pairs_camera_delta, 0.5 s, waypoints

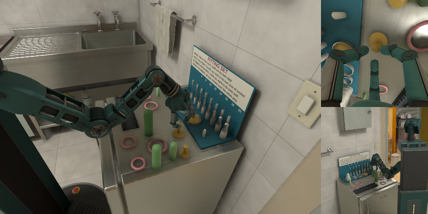R 81 61 755, 13 75 65, -99 9 9, 27, tips 0 -22 152, 19 11 152, -19 11 152. Base. Camera 588, 2 -79 -61

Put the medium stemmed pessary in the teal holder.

position x=+0 y=+32 z=+24 rotation rx=-0.1 ry=-0.1 rz=+0.1 grip=+1 thumb thumb_x=+0 thumb_y=+1 thumb_z=+0 index index_x=+0 index_y=+0 index_z=+0 middle middle_x=+0 middle_y=+0 middle_z=+0 | base forward=+0 left=+0 turn_left=+0.0
